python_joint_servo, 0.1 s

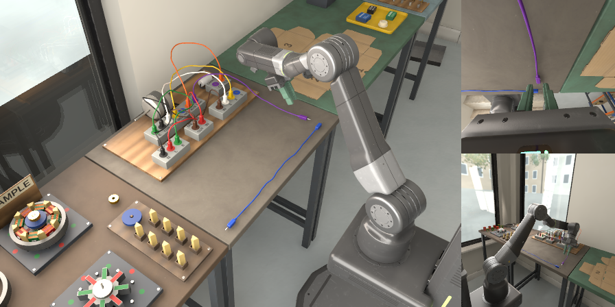R joints 15 48 58 -11 104 -21, 531 -235 889, -52 -6 -85, 12 -99 0, 19. Torso joints 305. Base. Camera -49 845 1839, 44 -55 -71, -80 -60 -3
arm.servo_j([0.259, 0.831, 1.006, -0.199, 1.816, -0.372])
arm.gripper.move(0.019)
torso.move(0.305)
base.move(0.000, 0.000, 0.000)

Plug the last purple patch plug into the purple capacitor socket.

arm.servo_j([0.255, 0.867, 1.008, -0.207, 1.814, -0.364])
